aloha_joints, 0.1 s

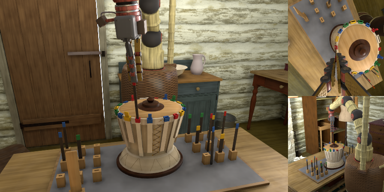R joints 36 36 13 63 3 78 -86, 596 -387 416, -11 15 -98, -75 64 18, 2. Torso joints 410. Base. Camera 1141 -642 551, -84 44 -32, 47 88 0
[0.625, 0.623, 0.235, 1.092, 0.057, 1.362, -1.500, 0.01, 0.410, 0.000, 0.000, 0.000]

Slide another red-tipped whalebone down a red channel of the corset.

[0.621, 0.620, 0.278, 1.136, 0.059, 1.278, -1.502, 0.00, 0.410, 0.000, 0.000, 0.000]
